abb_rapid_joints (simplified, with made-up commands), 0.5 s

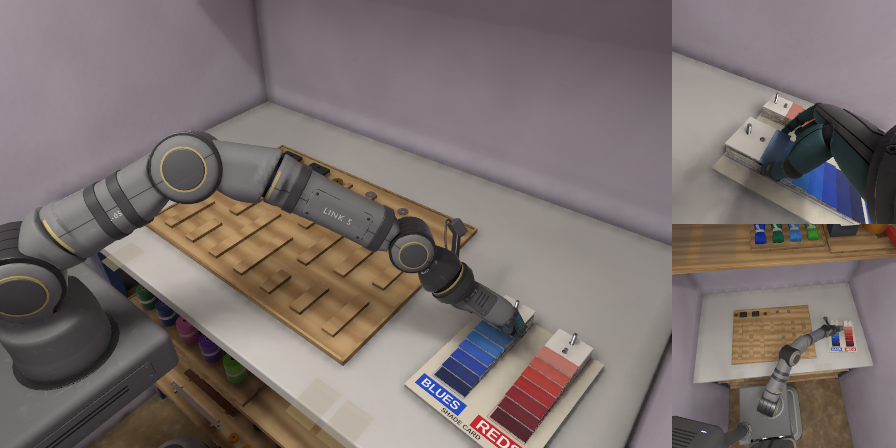R joints 27 60 -30 66 13 16 62, 518 -482 43, 48 -7 -88, -12 -99 2, 33, tips 12 8 105, 12 69 105, 5 38 53. Torso joints 514. Base. Camera -26 -636 651, 58 53 -62, 65 -76 -4
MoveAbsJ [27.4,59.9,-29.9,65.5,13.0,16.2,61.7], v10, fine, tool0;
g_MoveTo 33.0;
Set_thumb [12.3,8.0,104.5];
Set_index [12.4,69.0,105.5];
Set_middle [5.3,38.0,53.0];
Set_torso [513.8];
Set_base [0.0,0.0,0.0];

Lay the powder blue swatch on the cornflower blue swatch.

MoveAbsJ [27.5,60.7,-29.8,65.4,13.1,15.6,61.8], v20, fine, tool0;
g_MoveTo 31.6;
Set_thumb [12.3,7.5,104.5];
Set_index [12.5,69.1,105.5];
Set_middle [5.3,38.0,52.9];
Set_base [0.0,-0.1,0.0];
